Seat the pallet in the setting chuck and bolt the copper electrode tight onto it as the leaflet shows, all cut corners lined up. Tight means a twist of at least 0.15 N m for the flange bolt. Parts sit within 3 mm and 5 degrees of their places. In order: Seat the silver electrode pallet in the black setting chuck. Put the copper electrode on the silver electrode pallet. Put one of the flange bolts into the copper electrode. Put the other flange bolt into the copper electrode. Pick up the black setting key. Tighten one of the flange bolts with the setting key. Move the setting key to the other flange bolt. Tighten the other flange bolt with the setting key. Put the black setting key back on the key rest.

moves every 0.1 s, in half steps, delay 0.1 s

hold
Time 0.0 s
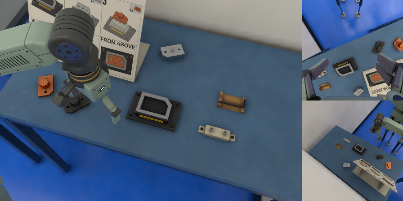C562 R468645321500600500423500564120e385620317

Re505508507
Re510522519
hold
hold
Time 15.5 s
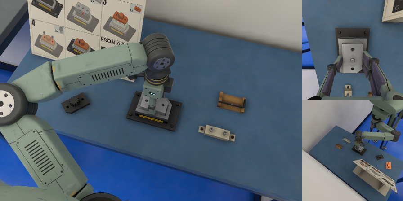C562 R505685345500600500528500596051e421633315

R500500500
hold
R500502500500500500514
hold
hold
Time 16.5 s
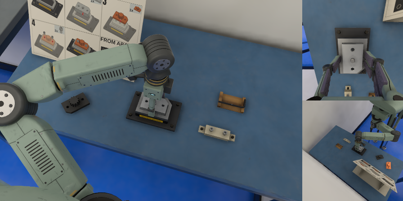C562 R505685345500600500528500596066e421634315

R492468502500504500500
R479470504500508500506
R452478511500516500500
R426484520500524500500
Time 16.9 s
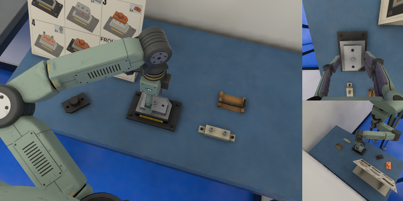C562 R502679346500600500532500595067e420632314

R404492526500530500500
R394498527500532500500
R393500526499534502500e450514446
R390500527499536502500e455504442
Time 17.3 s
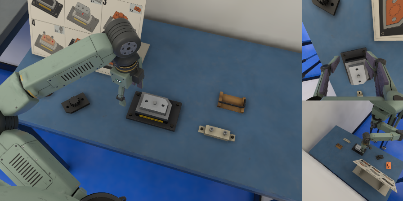C562 R482678351501600500552499586072e409638305

R389500528499536502500e463490437
R391500529500536500500e468500447
R389500528502536501500e471508454
R392500528502534501500e478498455
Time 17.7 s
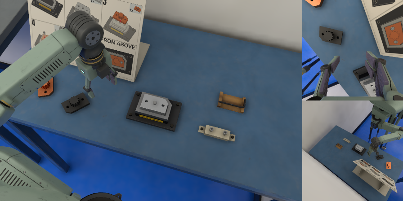C562 R459677357501600500572500569072e401638293

R392500528501534503500e483498462
R391498529501536503500e485506473
R392500528500536500500e490494473
R392502528500536500500e494492478
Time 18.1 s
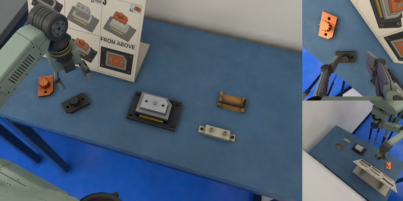C562 R437677363501600500587500549072e397640286

R392502528502536501500
R397508526502534501500
R413516524501528503500
R437524517501520503500
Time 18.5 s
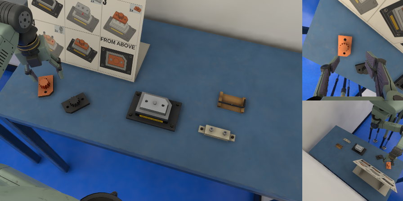C562 R414678368501600500596499526072e396640283

R463528511501512503500
R485526505502506501500
R499516502
hold
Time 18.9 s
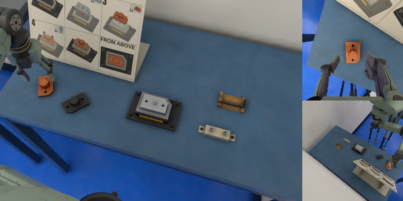C562 R407684370501600500598500518072e395644283

hold
hold
R503512499
R501526498
R501544498
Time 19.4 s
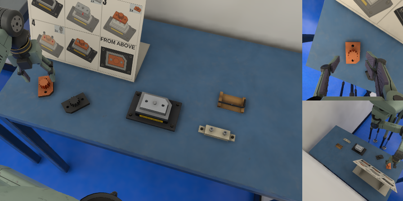C562 R408685370500600500598500518072e394645283

R500554500
R502550501
R500534500
R500516500
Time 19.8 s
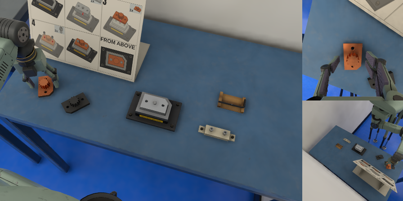C562 R408695370500600500598500519072e393649282

hold
hold
R500500500500500500460
R500500500500500500460
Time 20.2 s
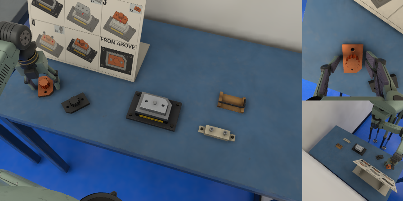C562 R408697370500600500598500519071e393650282

R500500500500500500460
R500500500500500500460
R501500498500500500460
R500502500500500500490
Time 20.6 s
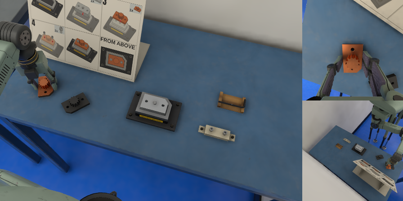C562 R408697370500600500598500519052e393650282

R500502500500500500490
R500502500500500500490
hold
hold
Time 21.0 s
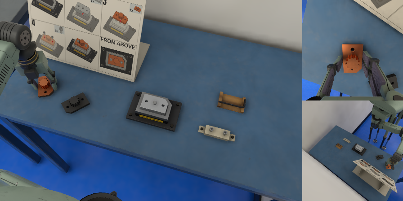C562 R408697370500600500598500519052e393650282

R500488500
R501470498
R505436499500498500500
R511412497500496500500
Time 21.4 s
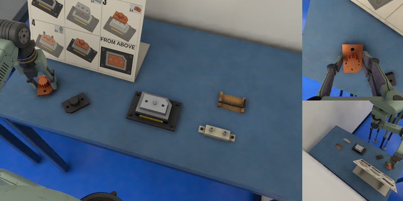C562 R408693369500600500598500519052e393649282

R530402492500490500500
R553410489500484500500
R580436481500476500500
R597468475499468502500
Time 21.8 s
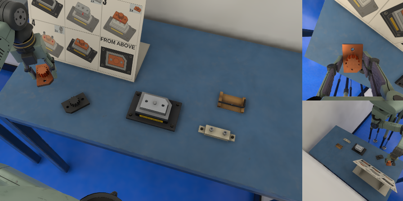C562 R416675368500600500596500527052e396639283

R611488472500464500500
R612496470500464500500
R614498471499464497500
R614496471499464497500e515492527
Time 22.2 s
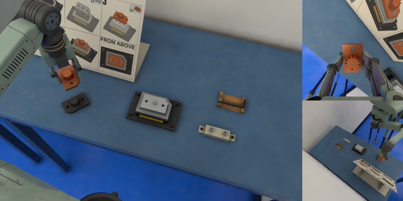C562 R439672362499600500586501551052e399633283

R616496470499462497500e515504538
R614498471500462500500e521496540
R616500470500462500500e527500550
R615498472500464500500e534498554
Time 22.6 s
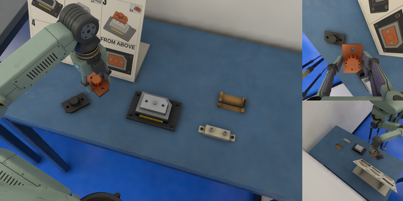C562 R463672356499600500569500572052e402631290

R613498473499464497500e537504560
R614498471499464497500e545492558
R616498470500462500500e552492562
R611500472500464500500e559492562
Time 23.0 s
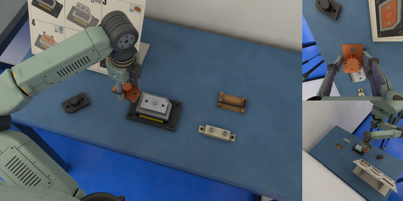C562 R486672350500600500548500588052e410631302

R595508476501470498500e551492548
R571516481501476498500
R541520489
R514520496498496499500
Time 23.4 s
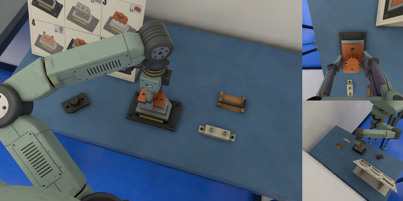C562 R505675345499600500530500596052e421628312

R500514500
hold
hold
hold
R499500502500498500500
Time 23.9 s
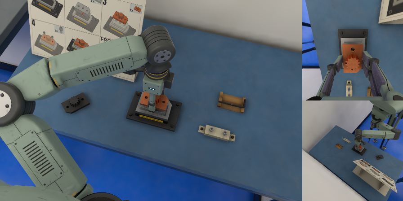C562 R505678345500600500529500596052e422629313

R498504503
R499508502500498500500
R500508500
R500512500
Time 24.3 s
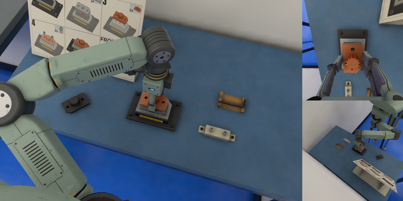C562 R505680346500600500528500596052e422629313

R500514500
R500510500
hold
hold
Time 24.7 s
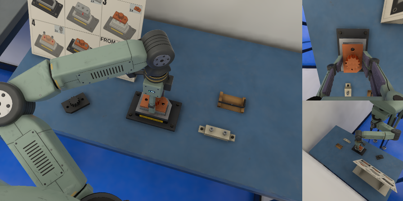C562 R505682346500600500528500596052e421630313

R500502500500500500514
hold
hold
hold
hold
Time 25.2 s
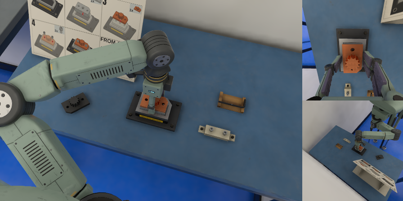C562 R505682346500600500528500596064e421630313

hold
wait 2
R498486499
R500474500
R511462497500510500500
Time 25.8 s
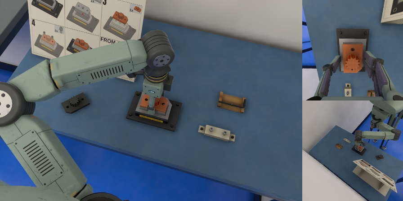C562 R505681346500600500528500596066e421630313

R526458492500524500460
R552464482500550500460
R576476472500574500460
R593488466500590500462e576518560
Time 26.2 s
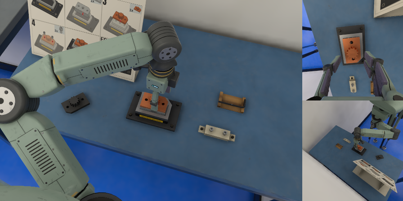C562 R510673344500600500544500590062e426628316

R597496464500596500500e584524562
R598500462500596500500e590524556
R598504462501594498500
R598514462501592498500
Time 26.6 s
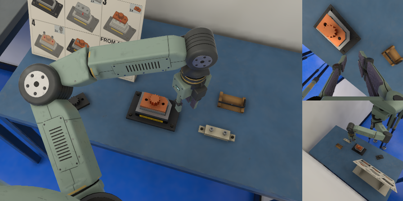C562 R530672336500600500591500542029e443631328

R592526465500588500500
R574546471500572500500
R548558481501546498500
R522554490499524497500
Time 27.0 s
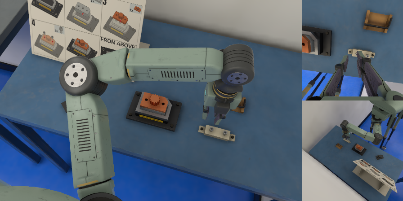C562 R549677329499600500598501482024e462637335

R507538495
R500518500
hold
hold
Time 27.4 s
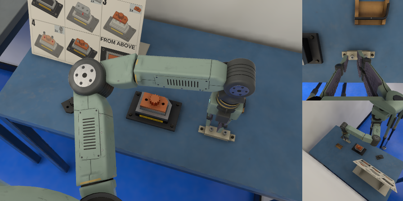C562 R552685328500600500596500472024e464641337

R500500500
R500502500
R499512502
R499524502
R499530502
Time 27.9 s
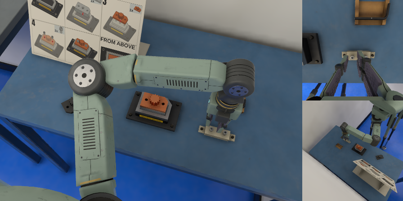C562 R552686328500600500596500472024e464642337

R500528500500502500500e501520505
R500516500
hold
hold
